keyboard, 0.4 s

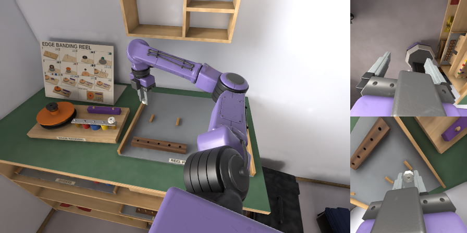R -129 454 573, 0 100 -1, -77 0 63, 28. L -456 444 -189, 0 100 0, 39 0 92, 94. Base. Head -67 44. Camera 1393, 0 70 72, 100 0 0

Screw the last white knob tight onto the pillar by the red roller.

R> x28 B 0 0 12.3
